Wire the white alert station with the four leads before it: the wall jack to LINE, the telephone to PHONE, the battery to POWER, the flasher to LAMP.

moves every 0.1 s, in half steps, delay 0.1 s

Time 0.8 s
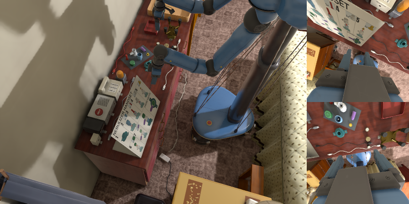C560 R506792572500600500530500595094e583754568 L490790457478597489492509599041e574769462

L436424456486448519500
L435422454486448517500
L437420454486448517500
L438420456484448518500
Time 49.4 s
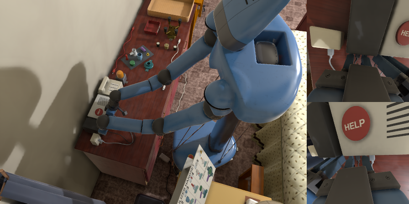C560 R419859425469592475527534590026e512798467 L414859408484597519530487594026e503806390

R509480505500502500520 L502486498
R515454515500506500500 L505466493
R525432526500510500500 L511450493502496498504
R543440552502518502500 L520442500502486498500
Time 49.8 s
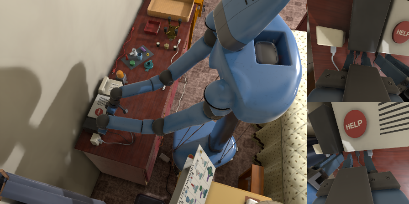C560 R423850428468592476530534589046e516803469 L415852407485597519529486595026e503806389

R558458581502528502500 L531444509500476496500
R566476598502532502500 L543462528500470496500
R568486604504532502500 L553484547502468496500
R570494606504534502500 L557498555502468496500
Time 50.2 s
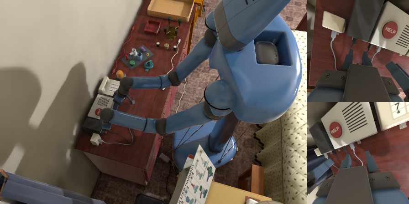C560 R437843448462591486549533581046e531816477 L424844412483597516507485599030e509811392

R568496606504534502500 L557502555502468496500
R568496606504532502500 L557502555503468494500
R570496606506534501500 L557504555503468494500
R571496608506534499500 L556504557502470496500
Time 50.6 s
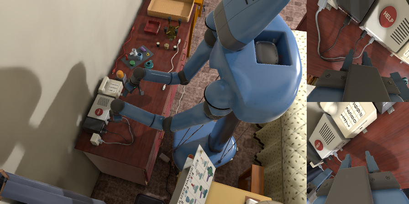C560 R452842471458591499567531567046e547825485 L437844425483598514482483597030e518817397

R571496608504532500500 L555504555502470496500
R571496608504534500500 L555502555504468498500
R572496606506534499500 L556502557504468498500
R572496606506534499500 L558504557504468496500
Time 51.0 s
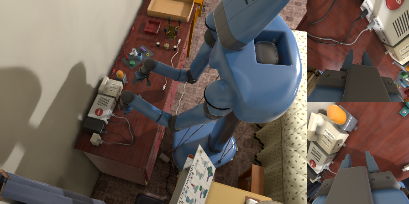C560 R468840494460591512582530549046e560829490 L450845437482598511459482589030e527820401

R573496608506534499500 L557504555504470496500
R573496608506532499500 L555502555504470498500
R573496608506534497500 L556502557506468497500
R572496606506534497500 L555502555506468497500
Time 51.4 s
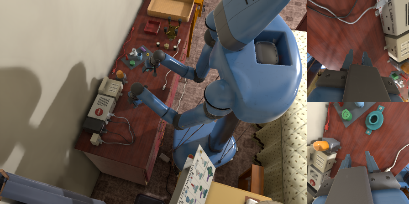C560 R487839521466590526593528525046e571830492 L464845451482598510436481574030e534823404

R572496606506534499500 L555504555504468498500
R575496607506534497500 L558504557504468498500
R575496607506532497500 L558502557506470499500
R574494605506532497500 L555502555506470499500
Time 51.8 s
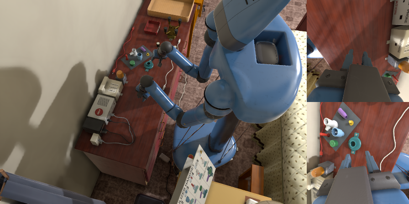C560 R501838541473590535596527505046e577831491 L476846462481598509421479558030e539824408

R574494605504534498500 L555504555506468499500
R572496602504534498500 L553504553504470500500
R567496596506530495500 L549502550504472498500
R556496581504524496500 L542502542504476498500
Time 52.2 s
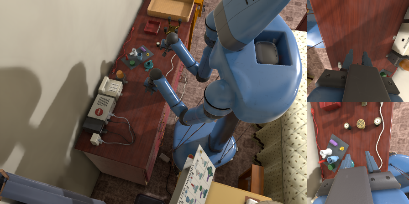C560 R517837563484589543595525482046e575831493 L488847474479598507410478538030e544823412

R542498562504520498500 L531502531504482500500
R526498538504512498500 L518500518502490502500
R514498519502506500500 L509498509502496500500
hold
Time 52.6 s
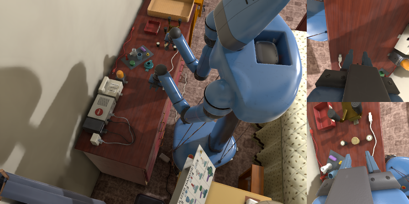C560 R524837572489588545593525473046e574830496 L492847479479597507407478529030e545823414

L502500500
L500500500500500500500
hold
hold
B497496500
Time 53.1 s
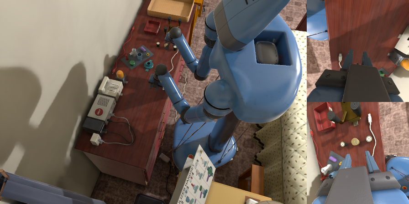C560 R524837572489588546593525473046e574830496 L493847479479597507407478529030e545823414

B491488499
B484480499
B479474499
B476471498
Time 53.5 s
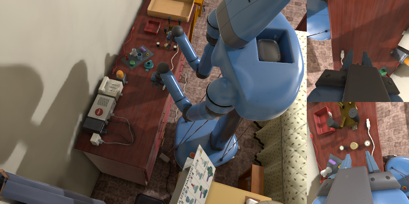C560 R531837579490588546593525473046e581830503 L499847486479598507407478529030e552823421

B476471498
B479474499
B484479499
B490487499
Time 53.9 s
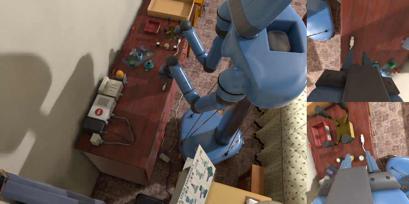C560 R544837590490588546593525472046e592830514 L511847497479597507407478529030e563823432

hold
hold
hold
hold
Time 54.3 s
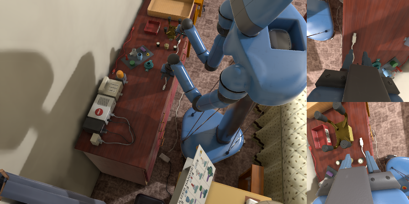C560 R544837591490588546593525472046e593830514 L512847498479597507407478529030e564823433

hold
hold
hold
hold
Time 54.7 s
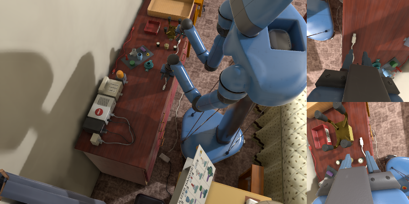C560 R545837591490588546593525472046e593830514 L512847498479597507407478530030e564823433

hold
hold
R502506496498500498500 L500502500
R503516494493500495500 L502506500498500498500
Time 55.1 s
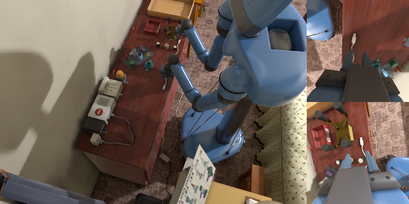C560 R545838590491589545593523472046e593830514 L512848498479598507407478530030e564823433

R505536491485500487500 L502512498493500495500
R503554490478500482500 L502516498491500495500
R502556496478500480500 L502518498491500495500
R502548502480500484500 L502516498491500495500
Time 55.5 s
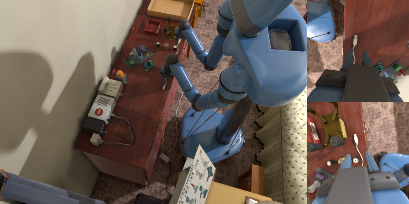C560 R545848589502595532595509470046e591830517 L512851498483598502406483531030e563822434

R502532502487500489500 L502510498494500497500
R502514502493500495500 L502504498
R502504500
L500500500500500498500
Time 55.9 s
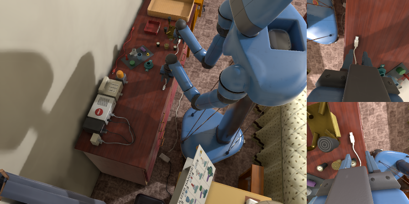C560 R546852589507596526595502469046e589830519 L513852497484599499406486531030e563822435

hold
L500498500500500500500
hold
hold
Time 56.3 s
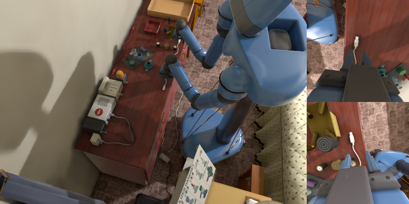C560 R546852589506596526595502469046e589830519 L513852497485599499406486531030e562822435

hold
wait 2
L500508498498500498500
L500518496493498495500
L497534494485496491500
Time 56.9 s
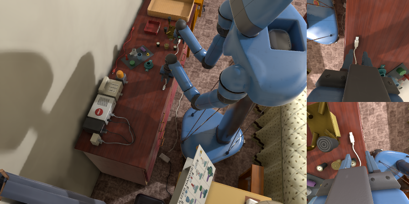C560 R546852589506596526595502469046e589830519 L513854497487599496406489531030e562822436

L497548490481496488500
L497552488483496490500
L499546488489498493500
L499530492
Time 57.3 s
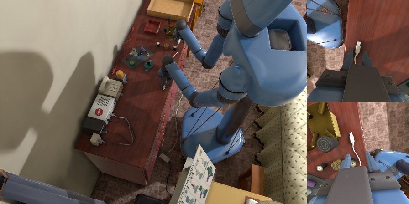C560 R546852589506596526595502469046e589830519 L512864495494599484404499529030e559820439

L500514498
L502506500500500500500
L500502500
hold
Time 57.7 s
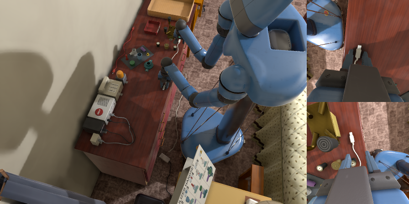C560 R546852589506596526595502469046e589830519 L512867494495598483404500529030e559820438

L500500500500500500470
hold
hold
hold
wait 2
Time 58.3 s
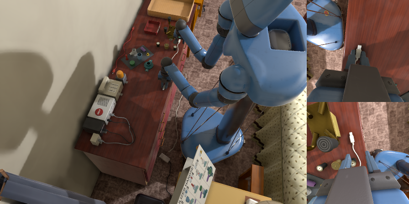C560 R546852589506596526595502469046e589830519 L512867494495598483404500529013e559820438

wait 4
L500498498
L497494492
L494490482
L493490473
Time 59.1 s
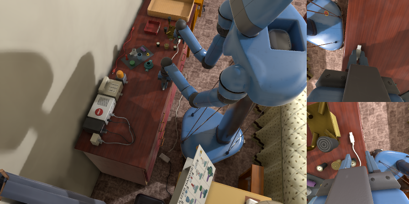C560 R546852589506596526595502469046e589830519 L511866492495598483404500529013e559820437

L493494469
L491498473
L494500482
L497500490
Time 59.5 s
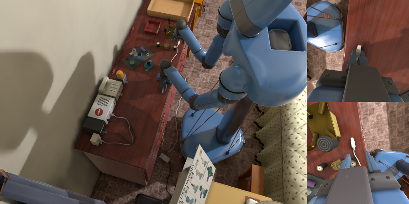C560 R546852589506596526595502469046e589830519 L510865487495598483404500529013e560822434

hold
hold
hold
R500500500
R500506504
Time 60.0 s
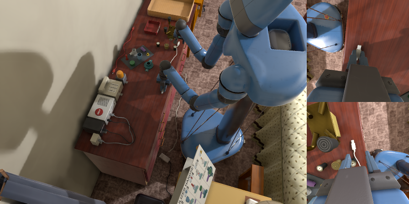C560 R546852589506596526595502469046e589830519 L509865486495598483404500529013e560822434

R501514510
R502530518500502498500
R502548524498502498500
R502552520
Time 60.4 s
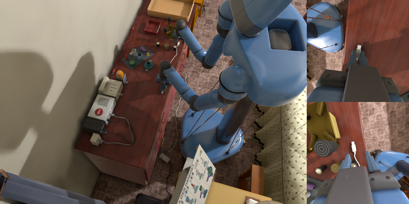C560 R546858592508596525595501469046e589830520 L509865486495598483404500529013e560822434

R503546514
R503530508500500500500
R502514504
R500504500
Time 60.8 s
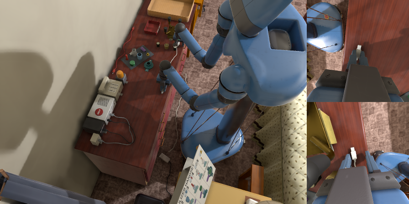C560 R546867595508597525595500468046e589830520 L509865486495598483404500529013e560822434

hold
R500500500
R500500500500500500460
R500500500500500500460
R500498500500500500460
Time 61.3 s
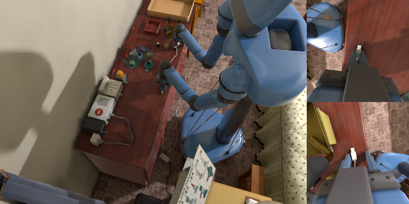C560 R546867595508597525595501469046e589830520 L509865486495598483404500529013e560822434

R500498500500500500460
R500500500500500500470
hold
hold
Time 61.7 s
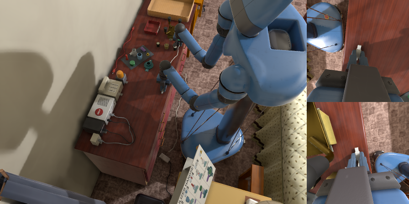C560 R546867595508597525595500469013e589830520 L509865486495598483404500529013e560822434

hold
R500492498 L500494500
R499480492 L500486502502500500500
R498456478500492500500 L501474506509504505500
R492436461502484500500 L497462508513510511500
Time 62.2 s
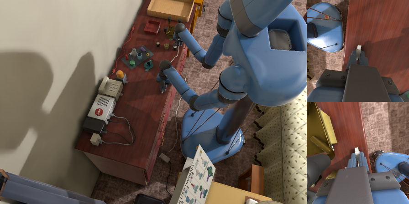C560 R546862593507597525596501471013e590830519 L509862487493599486405498530013e561822433

R468432441507474505500 L480456498515518515500
R443438425511466511500 L458456484514528517500
R424452419511464511500 L443460469505534514500
R416468416507464509500 L436462464497536510500
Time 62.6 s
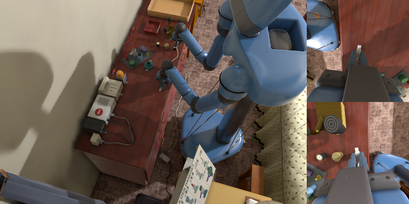C560 R535848578495594533600508494013e592830514 L501853484481598498414484548013e561824429

R412480416505462508500 L434468462493538507500
R409488414503462506500 L432474460490538505500
R409494414498464502500 L432478456490538501500
R411496412498462498500 L433484454488538497500
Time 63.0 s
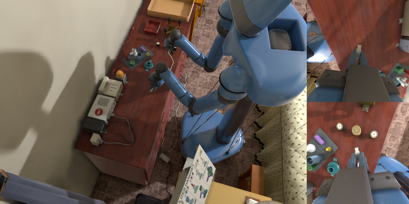C560 R515845559482593531597511523013e589830513 L486846475477597498432485572013e554822428

R411500410498462496500 L434490456487538495500
R411502410497462494500 L436496458487538493500
R411504412497462492500 L436500458487536491500
R413506412499462488500 L436502458489536489500
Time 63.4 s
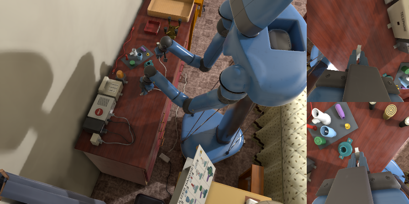C560 R498845542479594526588507547013e577828513 L473845467480598495452495588013e544818428

R415508410499462486500 L436504458493538493500
R415512410499462488500 L434508458498538498500
R417516409499464494500 L432514458500538502500
R417520409498464498500 L432516458500540502500
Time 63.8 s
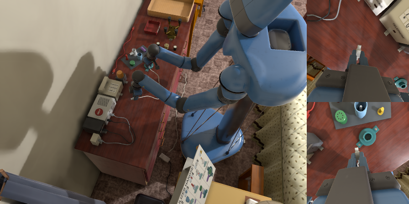C560 R479847522481596520572500570013e561823509 L458847457483599496479500598013e535813426

R417520409498462500500 L434518458500540500500
R415518412498462500500 L434520460500538500500
R418514415500464500500 L436518460500536502500
R422508421500466502500 L440512463500536502500
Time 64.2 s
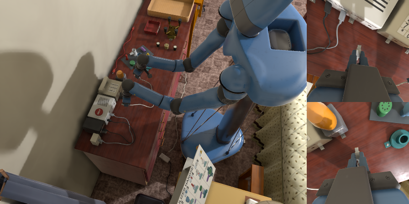C560 R460852502478597513549499587013e548815503 L443852448483599501509500600013e526807422

R435504434498472502500 L451506471500530500500
R451500450498480502500 L464500477500520500500
R471498473498488502500 L479498486500512502500
R487498487500494500500 L491498495500506502500
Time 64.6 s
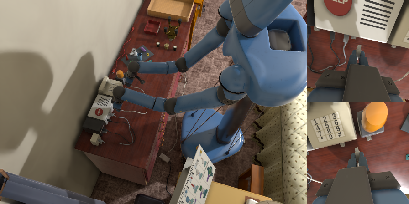C560 R447852489475596509532500595013e539809499 L432853442484599505528500596013e519802419

L498498500
L500498500
hold
hold
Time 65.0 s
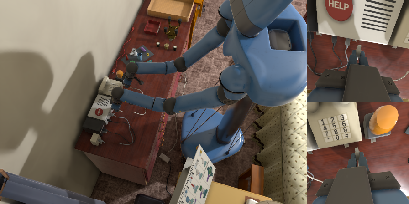C560 R446852488475597508531500595013e538808498 L432853442483598505530500595013e519802419

hold
hold
L502500502
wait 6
R498498496 L501498506
